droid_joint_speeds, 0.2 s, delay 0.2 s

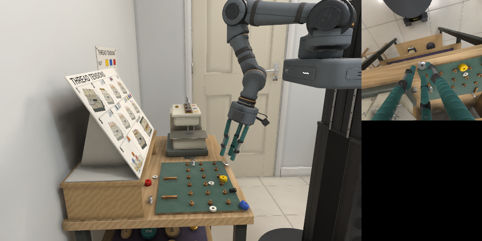R joints -65 107 72 135 -4 -47 -46, 365 0 46, 28 0 -96, -47 87 -14, 34. Torso joints 861. Base. Camera 561 832 413, -2 -96 -26, -100 2 -2

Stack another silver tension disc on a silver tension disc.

[0.01, -0.05, 0.20, -0.18, 0.03, -0.03, 0.03, 0.73, 0.000, 0.000, 0.000, 0.00]
